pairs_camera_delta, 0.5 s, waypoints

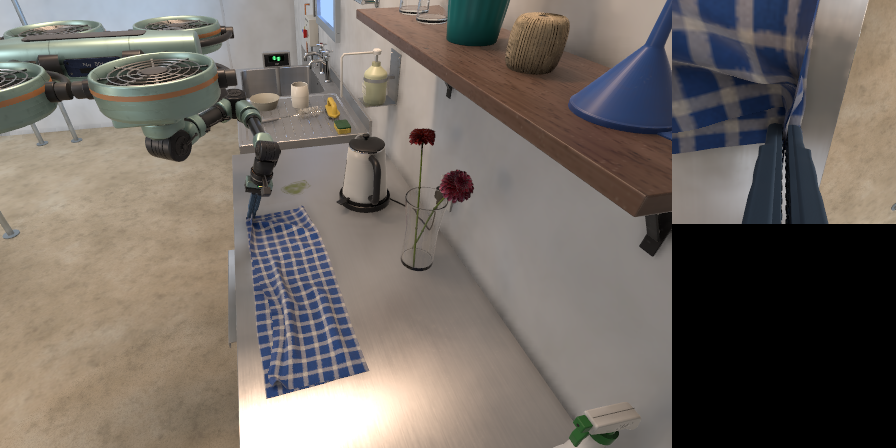R -280 -33 1290, -32 75 57, -92 -9 -39, 2. Camera 784, -1 -79 -61

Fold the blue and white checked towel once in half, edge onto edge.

position x=-4 y=+0 z=+0 rotation rx=+0.0 ry=+0.0 rz=+0.0 grip=+14
